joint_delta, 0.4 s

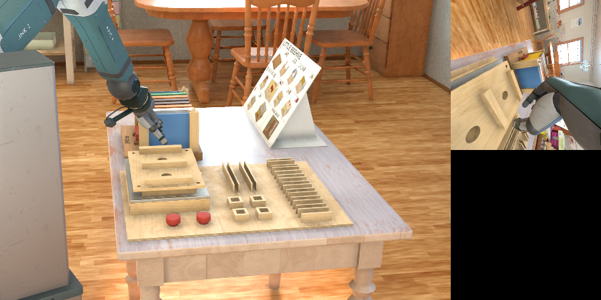R joints 58 52 95 -15 -48, 397 -574 162, -21 -51 -83, 93 -37 0, 16, tips 15 25 125, 15 69 126, 6 43 74. Torso joints 716. Base. Camera -1122 209 804, 78 -50 -37, -54 -84 2

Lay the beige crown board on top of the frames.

R502544488466499500t500501499i500500500m500500500 B500500500
